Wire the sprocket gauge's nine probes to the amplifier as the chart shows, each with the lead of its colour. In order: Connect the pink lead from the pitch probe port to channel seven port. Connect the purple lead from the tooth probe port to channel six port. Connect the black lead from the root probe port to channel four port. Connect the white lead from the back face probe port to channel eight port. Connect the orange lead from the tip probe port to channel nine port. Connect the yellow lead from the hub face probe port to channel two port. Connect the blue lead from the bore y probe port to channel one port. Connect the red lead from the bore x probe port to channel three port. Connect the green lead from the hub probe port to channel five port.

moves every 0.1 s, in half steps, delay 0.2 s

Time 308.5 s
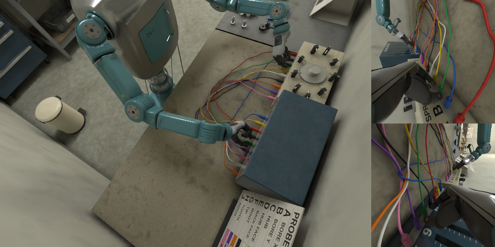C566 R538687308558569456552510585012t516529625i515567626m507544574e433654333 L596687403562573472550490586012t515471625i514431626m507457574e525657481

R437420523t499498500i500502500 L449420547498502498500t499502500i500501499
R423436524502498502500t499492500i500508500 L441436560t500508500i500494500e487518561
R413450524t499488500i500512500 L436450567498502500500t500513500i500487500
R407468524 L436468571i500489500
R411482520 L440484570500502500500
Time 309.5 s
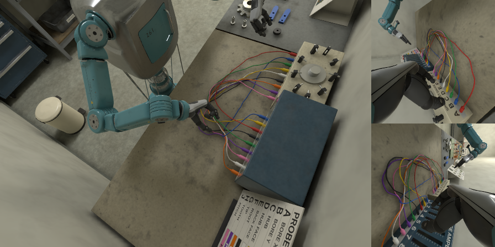C566 R504663318557570457551511585029t514517625i515577626m507544574e401652323 L571663430564571470551489585030t515484625i515422626m507457574e518663510

hold
hold
hold
hold
hold
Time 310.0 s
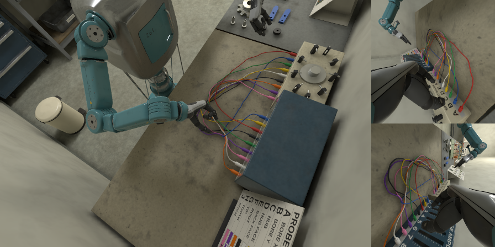C566 R504663318557570457551510585029t514517625i515577626m507544574e401652323 L571663430564571470551489585030t515484625i515422626m507457574e518663510

hold
hold
hold
hold
hold
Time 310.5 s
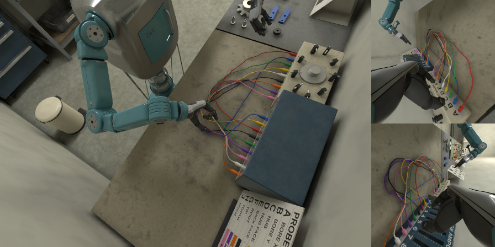C566 R504663318557570457551510585029t514517625i515577626m507544574e401652323 L571663430564571470551489585030t515484625i515422626m507457574e518663510

done
